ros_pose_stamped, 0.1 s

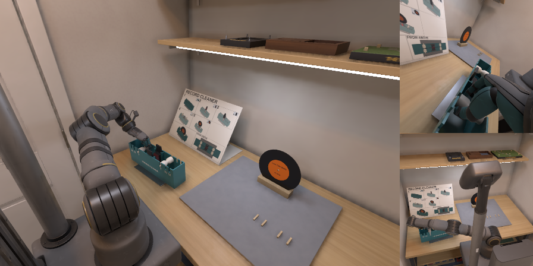R 355 399 93, 28 3 -96, 11 -99 1, 14, tips 14 20 105, 13 56 105, 5 37 53. Base. Camera -15 -379 627, 59 64 -49, 74 -68 0
pose: {position: {x: 0.3553, y: 0.3992, z: 0.0928}, orientation: {x: -0.989, y: -0.055, z: -0.140, w: 0.005}}
gripper: {position: 0.0136}
thumb: {thumb_x: 0.0136, thumb_y: 0.0204, thumb_z: 0.1045}
index: {index_x: 0.0127, index_y: 0.0560, index_z: 0.1052}
middle: {middle_x: 0.0055, middle_y: 0.0373, middle_z: 0.0534}
base: {forward: 0.0000, left: 0.0000, turn_left: 0.000}

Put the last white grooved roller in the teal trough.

pose: {position: {x: 0.3560, y: 0.3994, z: 0.1008}, orientation: {x: -0.989, y: -0.056, z: -0.140, w: 0.005}}
gripper: {position: 0.0149}
thumb: {thumb_x: 0.0136, thumb_y: 0.0198, thumb_z: 0.1045}
index: {index_x: 0.0131, index_y: 0.0560, index_z: 0.1052}
